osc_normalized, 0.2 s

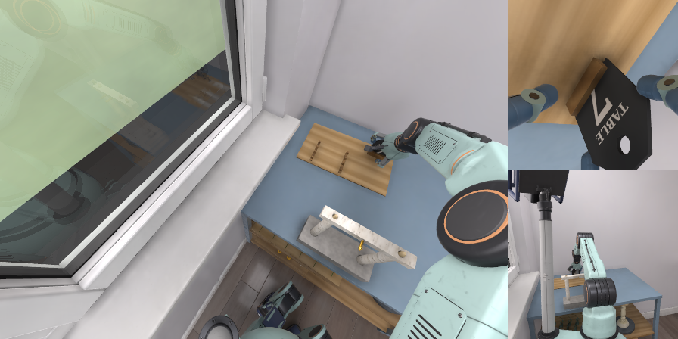R 665 311 70, 44 21 -87, 79 37 49, 80, tips 0 -41 146, 46 23 146, -46 23 146. Base. Head 54 60. Camera 17 264 656, 29 40 -87, 81 -59 0

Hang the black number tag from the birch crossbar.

[0.000, 0.000, 0.133, 0.000, 0.000, 0.000, 0.08, 0.000, 0.000, 0.000, 0.000, 0.000, 0.000, 0.000, 0.000, 0.000, 0.000, 0.000, 0.000, 0.000, 0.000]
